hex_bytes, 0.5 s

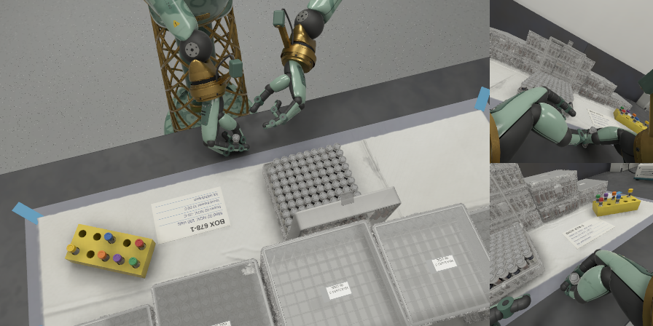R -18 694 370, 71 66 -23, -56 34 -76, 0, tips 6 36 102, 16 33 101, 5 37 56. L 17 642 410, -80 31 -52, -55 0 84, 17, tips 12 -19 105, 13 -59 106, 5 -36 63. Camera 705, -2 90 44, 100 2 0

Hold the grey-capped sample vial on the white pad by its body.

800800800800800800FE580C7CA8037F883781B800800800800800800800800800CBA800800800800800800800800800
